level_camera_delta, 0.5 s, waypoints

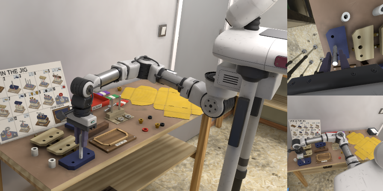R -184 638 1071, 0 100 0, -81 0 58, 24. Base. Camera 1547, 3 37 93, 100 -9 0

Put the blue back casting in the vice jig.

R505479508500500500476
